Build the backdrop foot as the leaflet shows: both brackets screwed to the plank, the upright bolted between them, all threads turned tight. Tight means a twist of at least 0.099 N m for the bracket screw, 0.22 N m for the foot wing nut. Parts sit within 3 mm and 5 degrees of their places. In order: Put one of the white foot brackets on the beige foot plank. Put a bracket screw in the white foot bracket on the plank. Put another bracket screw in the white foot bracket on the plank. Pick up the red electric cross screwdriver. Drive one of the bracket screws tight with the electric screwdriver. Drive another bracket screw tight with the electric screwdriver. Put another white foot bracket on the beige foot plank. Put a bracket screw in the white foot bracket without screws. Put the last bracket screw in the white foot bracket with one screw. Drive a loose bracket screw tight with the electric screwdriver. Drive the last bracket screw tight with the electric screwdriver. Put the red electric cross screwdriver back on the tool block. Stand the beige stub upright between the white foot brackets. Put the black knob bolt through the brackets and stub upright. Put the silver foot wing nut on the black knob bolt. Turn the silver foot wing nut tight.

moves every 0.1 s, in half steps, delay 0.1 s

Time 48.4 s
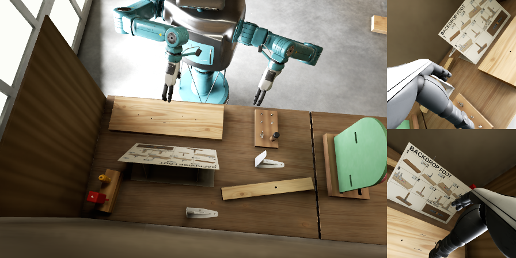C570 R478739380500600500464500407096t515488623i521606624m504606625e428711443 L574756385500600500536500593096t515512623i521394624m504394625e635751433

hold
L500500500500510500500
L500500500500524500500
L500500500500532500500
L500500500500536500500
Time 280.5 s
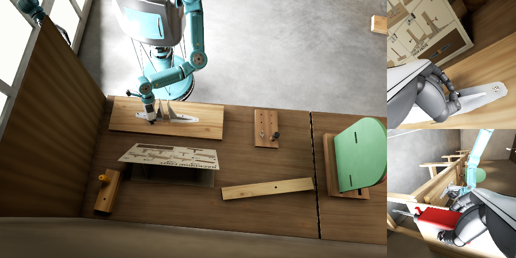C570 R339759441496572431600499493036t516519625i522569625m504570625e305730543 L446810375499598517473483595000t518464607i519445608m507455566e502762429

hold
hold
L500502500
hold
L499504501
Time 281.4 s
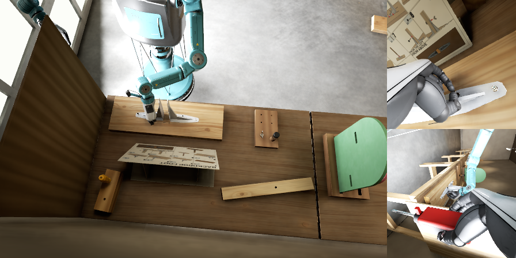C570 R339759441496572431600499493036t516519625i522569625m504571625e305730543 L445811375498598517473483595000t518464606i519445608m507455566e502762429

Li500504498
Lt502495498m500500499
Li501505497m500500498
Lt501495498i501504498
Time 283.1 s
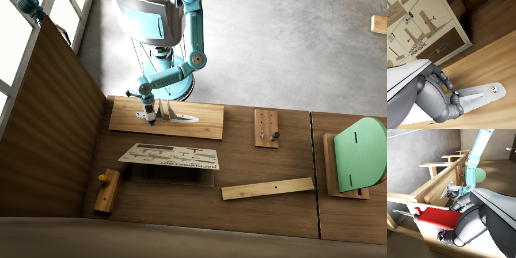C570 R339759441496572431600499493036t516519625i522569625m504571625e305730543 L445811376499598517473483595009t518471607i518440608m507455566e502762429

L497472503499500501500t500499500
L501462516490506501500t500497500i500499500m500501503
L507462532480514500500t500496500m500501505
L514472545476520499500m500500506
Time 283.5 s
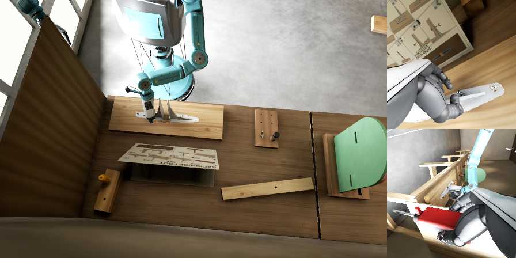C570 R339759441496572431600498493036t516519625i522569625m504570625e305730543 L445805378498599512476488596007t518470607i518439608m507456567e504761429

Rt501534489m501490496 L517484551473524499500m500500505
L519492552473524499500m500500502e564504518
L519492552472522500500m499500502
L521490547470520499500
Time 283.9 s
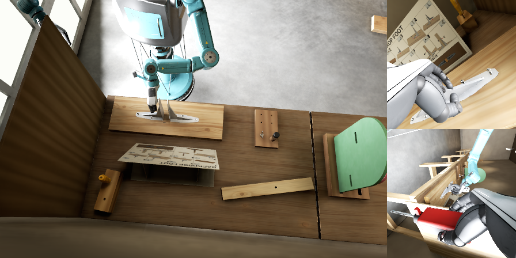C570 R339759441496572431600498493036t515519625i522569625m505571625e305730543 L449802388500600492492508599005t518467606i518439608m507456572e517763432

L524490541467518499500
L528492534466514500500m500500501
L530492527466510500500
L533492518465506502500
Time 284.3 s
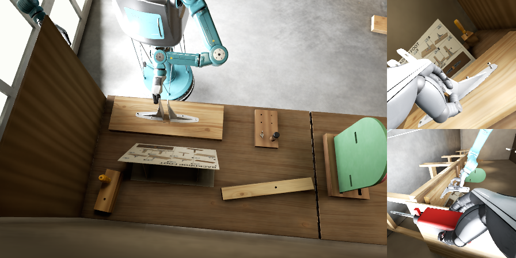C570 R339759441496572431600498493036t515519625i522569625m505571625e305730543 L455799395497593464505536593005t518467606i518438608m506456574e531765440

L535492513465504502500
L537492508463502503500
Rt504534489i498479493 L535492504463500503500e533500527
L534494503465500502500
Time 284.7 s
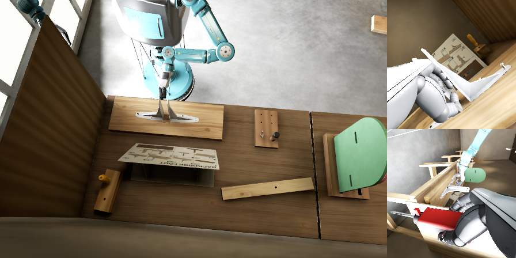C570 R339759441496572431600498493036t515519625i522569625m505571625e305730543 L462797397495582443506557582005t518467606i518438608m506457574e538766445

L528494503470500502500
L517496503482500501500
L506498500
hold
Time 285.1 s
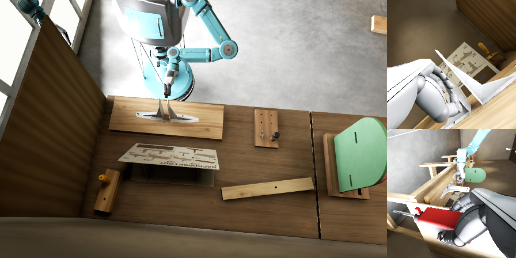C570 R339759441496572431600498493036t516519625i521570625m505571624e305730543 L466795397494571430505571570005t518467606i518438608m506457574e543766450

hold
L497520486501504504500
L496540473501508507500
L496548465501510510500
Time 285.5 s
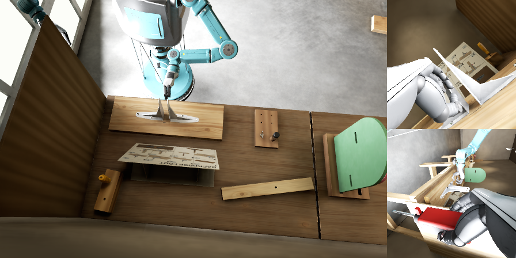C570 R339759441496572431600499493036t516519625i521570625m505571624e305730543 L466798394491571430505571571005t518467606i518438608m506457574e543766450

L496546465501510510500
L496534465501506507500
L497522463501504504500e490498490
L496512465
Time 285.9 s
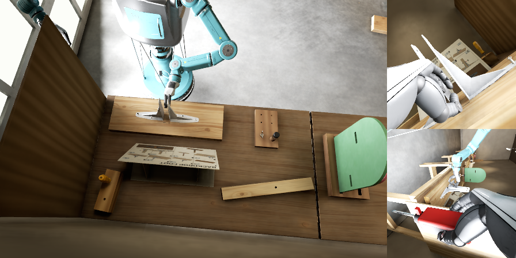C570 R339759441496572431600499493036t516519625i521570625m505571624e305730543 L465807387483571431505570571005t518467606i518438608m506457574e543768451

L496508467
L496504476
L494502486
L496500493
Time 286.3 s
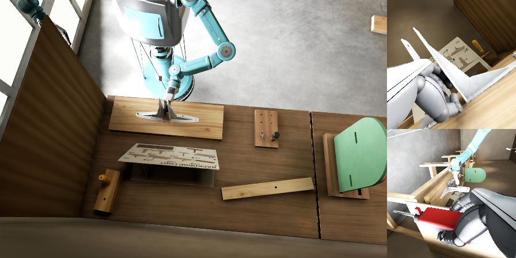C570 R339759441496572431600499493036t516519625i521570625m505571624e305730543 L463808381482571432505570571005t518467606i518438608m506457574e540767448

L497500497
hold
L497500500
hold
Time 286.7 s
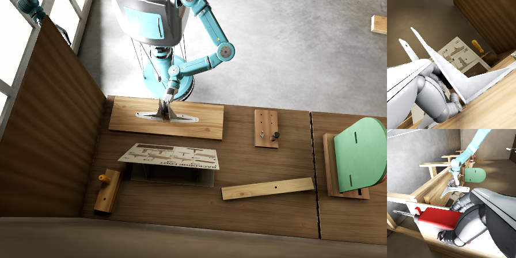C570 R339759441496572431600499493036t516519625i521570625m505571624e305730543 L463809380482571432505570571005t518467606i518438608m506457574e540768448

L499500499
hold
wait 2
L503500508i500500499
L506500517
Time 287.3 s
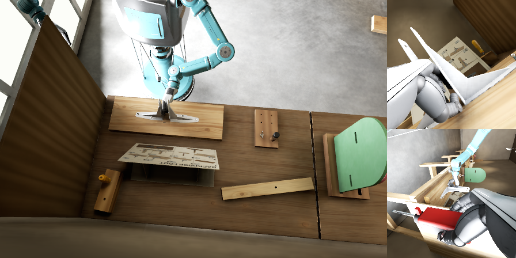C570 R339759441496572431600499493036t516519625i521570625m505571624e305730543 L462809380482571432505570571005t518467606i518438608m506457574e539768448

L507500527
L504502533
L500502534
L494502528
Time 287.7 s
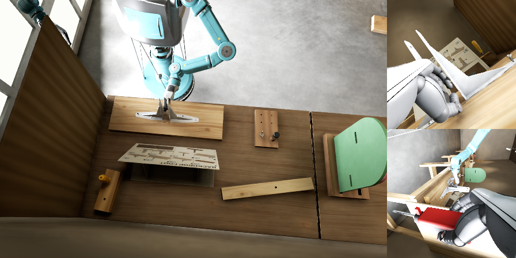C570 R339759441496572431600498493036t516519625i521570625m505571624e305730543 L463809385482571432505570571005t518467606i518438607m506456574e541768450

L489502517e493504496
L486500503
L490500496
L496502493
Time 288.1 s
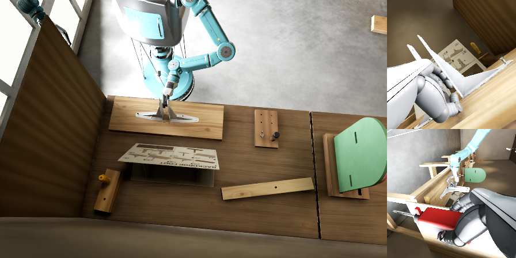C570 R339759441496572431600498493036t516519625i521570625m505571624e305730543 L461809389482571432505570571005t518467606i518438607m506456574e540769449

L499500493
hold
L500500497
L500500497
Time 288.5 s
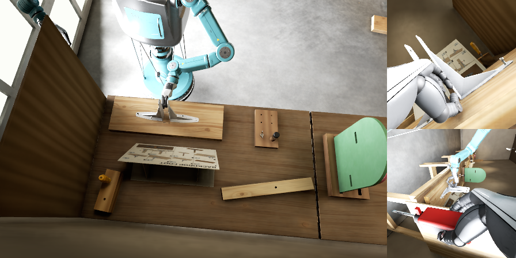C570 R339759441496572431600499493036t516519625i521570625m505571624e305730543 L461809387482571432505570571005t518467606i518438607m506456574e539770449

L500500494
hold
L500500497i500500501
hold
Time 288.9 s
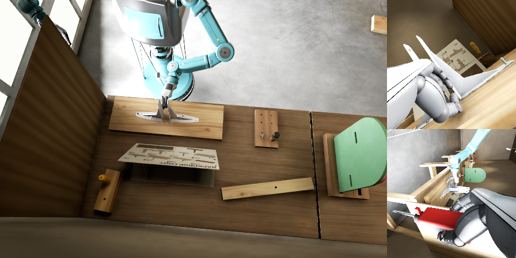C570 R339759441496572431600499493036t516519625i521570625m505571624e305730543 L461809387482571432505570571005t518467606i518439607m506456574e539769449

hold
hold
L501500501
L500500503
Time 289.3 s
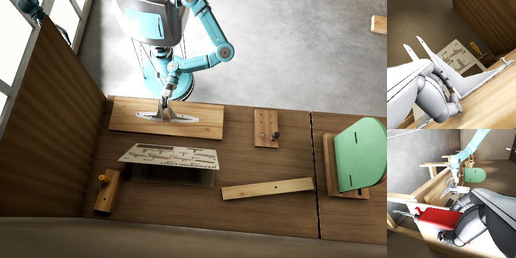C570 R339759441496572431600499493036t516519625i521570625m505571624e305730543 L461809387482571432505570571005t518467606i518439608m506456574e539769449

Rm499490497 L500500506
L501500507
L504498510
L504494513
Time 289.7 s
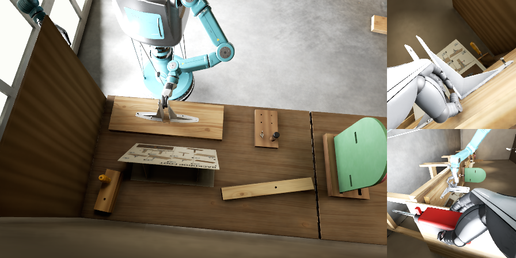C570 R339759441496572431600498493036t516519625i521570625m504571625e305730543 L461809388482571432505570571005t518467606i518438608m506456574e540770449

L504492516
L506492514
hold
hold
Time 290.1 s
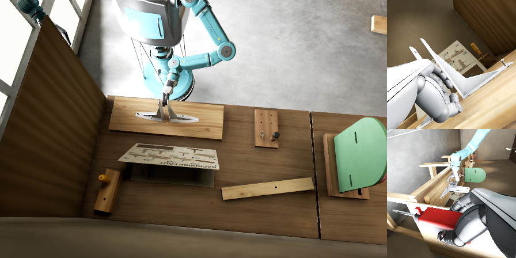C570 R339759441496572431600498493036t516519625i521570625m504571625e305730543 L462807391482571432505570571005t518467606i518438608m506456574e541769450

L500500500
hold
L501500499
L508502491
L514504480497500500500
L511504472
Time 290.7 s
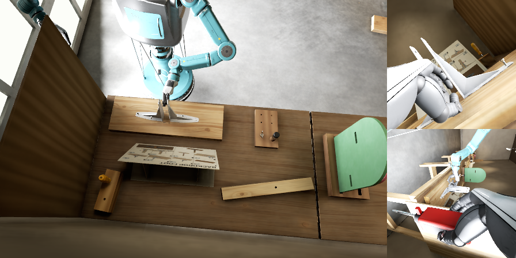C570 R339759441496572431600498493036t516519625i521570625m504571625e305730543 L463808390482571432505570571005t518467606i518438608m506456574e542769450

L504502467
L498502465e491492486
L497502469
L496500479
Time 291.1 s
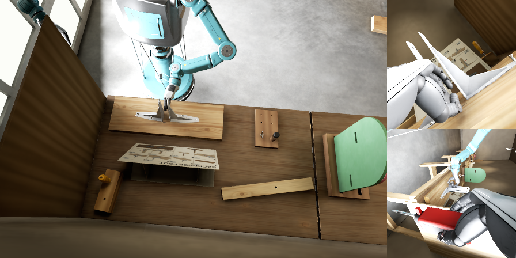C570 R339759441496572431600499493036t516519625i521570625m504571625e305730543 L464808383482570431505571570005t518467606i518438608m506456574e541768449

L493500490
hold
L497500500
L499500501
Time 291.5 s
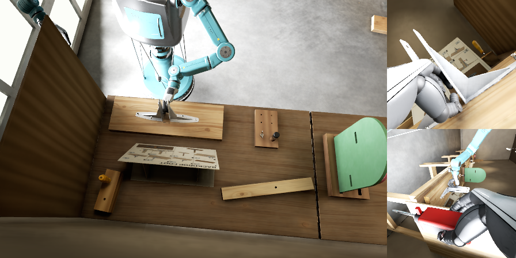C570 R339759441496572431600499493036t516519625i521570625m504571625e305730543 L463808380482570431505571570005t518467606i518438608m506456574e540768448

L497500500
L497500500
Rt501534489 L497500500
Li500500499
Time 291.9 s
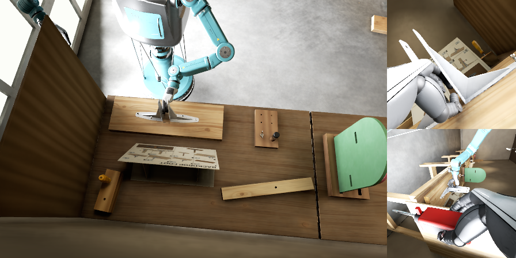C570 R339759441496572431600499493036t516519625i521570625m504571625e305730543 L462809380482570431505571570005t518467606i518438608m506456574e539768448

hold
hold
L500500503
Li499500500
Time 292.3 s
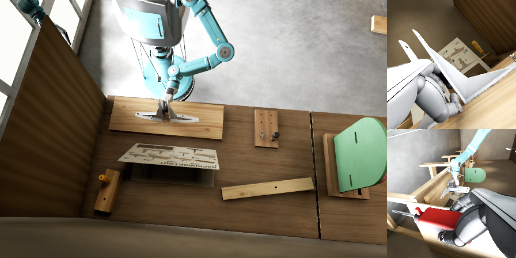C570 R339759441496572431600499493036t515519625i521570625m504571625e305730543 L462809380482570431505571570005t518467606i518438607m506456574e539768448

L500498503
hold
hold
hold
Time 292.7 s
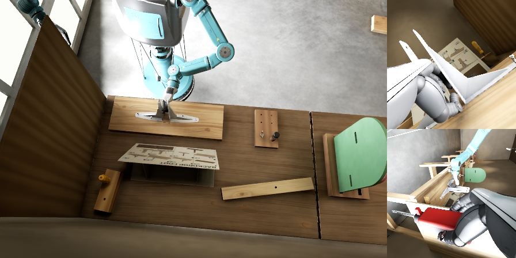C570 R339759441496572431600499493036t515519625i521570625m504571625e305730543 L462808381482570431505571570005t518467606i518438607m506456574e539768448

R531498491499504501500 L506500500
R564496479497506503500 L510500504
R589496470496508501500 L510498524
R597494467494510503500 L510492544500502500500
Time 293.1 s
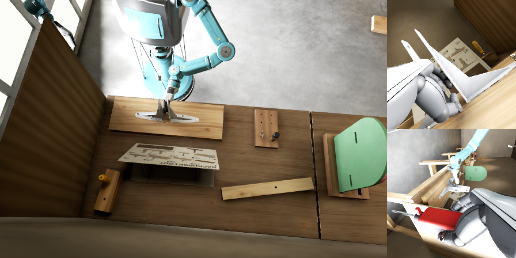C570 R347759438493571430600500490036t515519625i521570625m504571625e304732540 L463808382483570431505571570005t518467606i518438607m506456574e540768448

R602494466494510503500 L517478554500508500500
R602494463494510503500 L530466549500516500500
R600494459496510501500 L540456534500528500500
R599492454497510500500e532530374 L547450521500534500500
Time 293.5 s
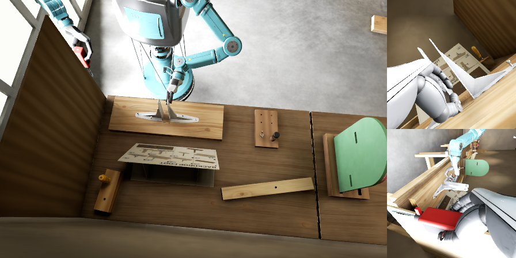C570 R369758430486569429598502483036t515519625i521570625m504571625e305741520 L468803392477570433512571570005t518467606i518438607m506456574e548764453

R595494447497510500500e545522373 L550444515500536500500
R590494443497508500500 L550444513500536500500
R586496439499508499500 L541454510501532501500
R583496433501508499500 L531464508501526501500
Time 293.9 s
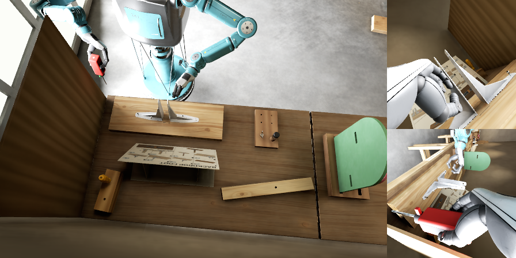C570 R389757418482568429597501476036t515519625i521570625m504571625e314746493 L478791395460570440529571564005t518467606i518438607m506456574e563746465

R579498429501506499500 L518480504500514500500
R576496426501506499500 L507494501
R573496423503506497500
R575496422503506497500 L500500500
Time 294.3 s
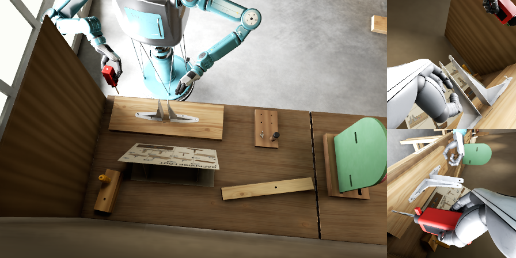C570 R406757403479569431596500471036t515519625i521570625m504571625e331747473 L480788397455570445535571562005t518467606i518438607m506456574e566740471

R575498422503506497500
R572498425503506497500
R563510433503504497500
R551522446501504499500
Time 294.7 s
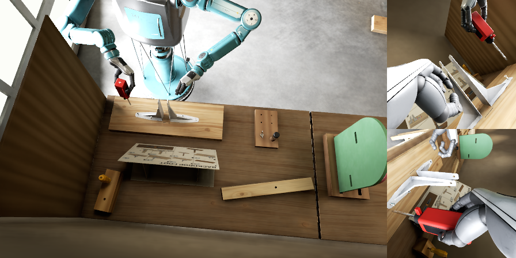C570 R423757385477572434594499466036t515519625i521570625m504571625e354745458 L481788397455570444534571562005t518467606i518438607m506456574e566740471

R527534467
R507538487
R497528497
hold
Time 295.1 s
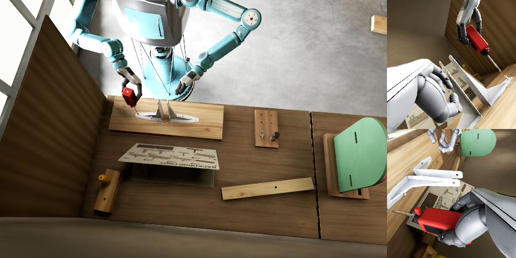C570 R427764381476572435594499465036t515519625i521570625m504571625e359747457 L481788397455570444535571562005t518467606i518438607m506456574e566740471

hold
hold
R496506504500500497500
R493514507
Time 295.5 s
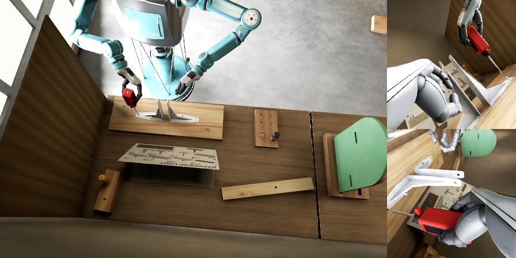C570 R427764381477572434594499465036t515519625i521570625m504571625e358748457 L481788397455570444534571562005t518467606i518438607m506456574e566740471

R494514506501500499500
R499508501
R500504497
R500502497
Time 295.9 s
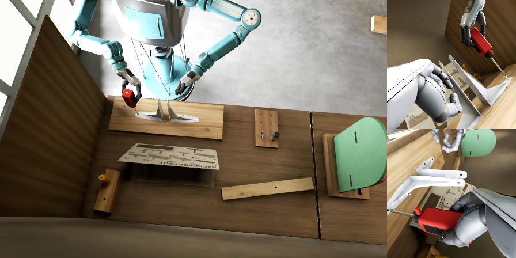C570 R426767381478572435594498465036t515519625i521570625m504571625e357750458 L481788397455570444535571562005t518467606i518438607m506456574e566740471

R500502500
R500502500
R500502500
R500502500
